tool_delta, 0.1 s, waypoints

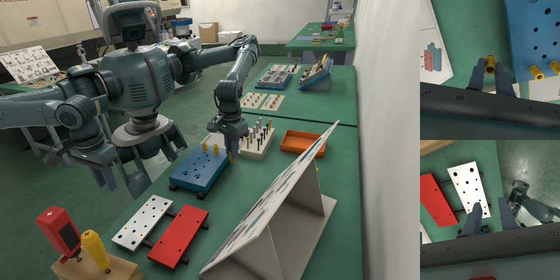R -309 402 478, 0 100 0, -90 0 44, 29. L 34 446 646, 0 100 0, -59 0 81, 19. Base. Camera 565, -4 52 85, 100 9 0

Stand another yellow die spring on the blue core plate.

R500500500500500500500 L546521500500501502494 B500500500
